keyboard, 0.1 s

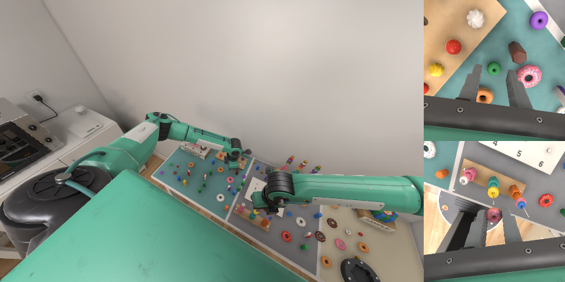R 199 603 176, 0 100 1, 100 0 5, 22. L 113 757 449, 0 100 0, 5 0 -100, 36. Base. Camera 791, 0 75 67, 100 0 0

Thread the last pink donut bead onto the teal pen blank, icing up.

R> f1 w2 x9
